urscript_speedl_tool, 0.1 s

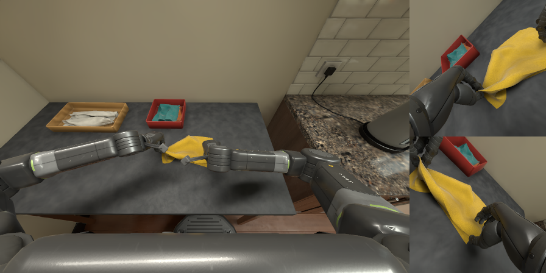R 14 555 302, 0 100 3, -14 -3 99, 38, tips 15 20 125, 21 73 126, 4 73 126, -13 74 122, -27 75 109. L -201 546 337, 1 100 0, -18 0 -98, 0, tips 16 -38 125, 22 -51 126, 9 -51 127, -12 -47 122, -27 -49 109. Base. Head 0 53. Camera 593, 0 80 60, 100 0 0

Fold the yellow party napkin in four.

speedl(in_tool([0.000, -0.003, 0.020, 0.00, 0.00, 0.00]), a=5) # right
rq_move(155) # right
set_thumb([0.000, 0.000, 0.000]) # right
set_index([0.000, 0.000, 0.000]) # right
set_middle([0.000, 0.000, 0.000]) # right
set_ring([0.000, 0.000, 0.000]) # right
set_little([0.000, 0.000, 0.000]) # right
speedl(in_tool([0.000, 0.000, 0.000, 0.00, 0.00, 0.00]), a=5) # left
rq_move(255) # left
set_thumb([0.000, 0.000, 0.000]) # left
set_index([0.000, 0.000, 0.000]) # left
set_middle([0.000, 0.000, 0.000]) # left
set_ring([0.000, 0.000, 0.000]) # left
set_little([0.000, 0.000, 0.000]) # left
set_base([0.000, 0.000, 0.00])
set_head([0.00, 0.00])
